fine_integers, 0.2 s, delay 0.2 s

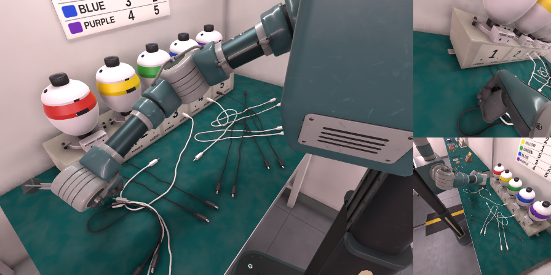R 526 132 18, 15 8 -99, 48 -88 0, 0, tips 21 44 80, 18 48 125, 6 44 75, -10 40 66, -22 39 60. Base. Camera 92 348 538, 34 -70 -62, -91 -41 -3
52602,13167,1837,-29966,-7631,-2601,0,2147,4413,8044,1752,4799,12463,601,4367,7453,-1018,4036,6629,-2236,3873,5952,0,0,0

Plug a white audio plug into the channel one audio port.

52602,13209,928,-29965,-7635,-2606,0,2158,4436,8049,1751,4799,12484,579,4347,7425,-1031,3972,6615,-2234,3880,5931,9,9,1
